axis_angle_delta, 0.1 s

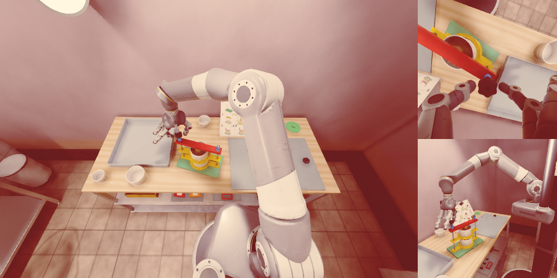R 438 511 283, 0 0 -100, -55 84 0, 48, tips 0 -37 175, 30 125 157, 0 35 178, -30 122 159. Base. Head 19 55. Camera 8 181 980, 54 19 -82, 33 -94 0

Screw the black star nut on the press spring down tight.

position: 0.0 0.0 0.0; rotation: 0.00 0.00 1.00 25.0; gripper: 4.9; thumb: 0.0 0.0 0.0; index: 0.0 -0.1 0.1; middle: 0.0 -0.1 0.0; ring: 0.0 0.4 -0.3
base: 0.0 0.0 0.0
